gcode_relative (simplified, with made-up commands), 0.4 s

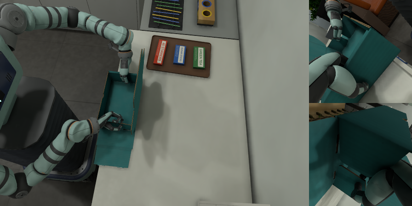R 490 -3 53, 90 -13 -41, 11 99 -6, 0, tips 15 31 91, 16 43 91, 5 38 53. L 470 235 27, 19 -3 -98, 1 100 -3, 5, tips 10 -32 103, 17 -49 104, 4 -50 104. Base. Camera 623 -301 941, -1 42 -91, 99 10 3

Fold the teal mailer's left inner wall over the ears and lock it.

T1 G91 G1 X0.0 Y0.0 Z0.0 A0.0 B0.0 C0.0 S0.1
T1 M100 (thumb) -1.3 -14.0 6.0
T1 M100 (index) -3.2 14.2 8.4
T2 G91 G1 X0.0 Y0.0 Z0.0 A0.0 B0.0 C0.0 S10.6
T2 M100 (thumb) -1.8 13.2 3.7
T2 M100 (index) 0.1 -11.2 3.2
T2 M100 (middle) -0.2 -5.6 1.2
